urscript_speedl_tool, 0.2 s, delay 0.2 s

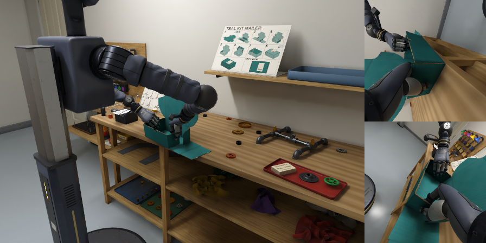R -44 548 1298, -3 100 6, -61 -6 79, 0, tips 16 39 124, 20 51 125, 5 50 124, -13 49 122, -28 49 110. L -177 563 1504, 49 78 38, -61 0 79, 4, tips 16 -49 123, 21 -68 125, 4 -68 124, -12 -67 122, -27 -68 109. Base. Camera 1381, 0 33 94, 100 1 0

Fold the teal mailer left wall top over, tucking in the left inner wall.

speedl(in_tool([0.000, 0.000, 0.000, 0.00, 0.00, 0.00]), a=5) # right
rq_move(255) # right
set_thumb([0.000, 0.000, 0.000]) # right
set_index([0.000, 0.000, 0.000]) # right
set_middle([0.000, 0.000, 0.000]) # right
set_ring([0.000, 0.000, 0.000]) # right
set_little([0.000, 0.000, 0.000]) # right
speedl(in_tool([0.000, 0.000, 0.000, 0.00, 0.00, 0.00]), a=5) # left
rq_move(255) # left
set_thumb([-0.003, 0.011, 0.005]) # left
set_index([0.000, -0.011, 0.000]) # left
set_middle([-0.001, -0.008, -0.002]) # left
set_ring([0.000, 0.000, 0.000]) # left
set_little([0.001, -0.008, 0.000]) # left
set_base([0.000, 0.000, 0.00])
